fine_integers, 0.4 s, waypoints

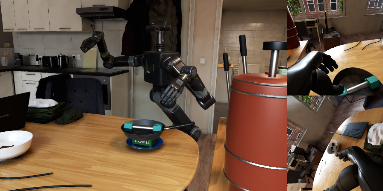R 515 -79 1313, 4 98 -20, 92 -12 -38, 96, tips 15 -12 123, 21 106 124, 4 106 125, -13 107 122, -28 104 102. L 291 565 1037, 55 -22 -80, -57 -80 -17, 43, tips 15 -18 125, 22 -76 126, 4 -76 126, -13 -76 122, -27 -78 109. Camera 889 1597 1306, -42 -88 -21, -91 42 1
51462,-7876,131274,-15738,-9933,-8647,9600,1494,-1203,12307,2111,10563,12424,395,10632,12533,-1254,10667,12163,-2815,10435,10223,29050,56477,103651,27914,-9749,9717,4328,1533,-1807,12453,2151,-7634,12579,411,-7636,12598,-1284,-7621,12174,-2724,-7835,10890

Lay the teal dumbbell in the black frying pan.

done
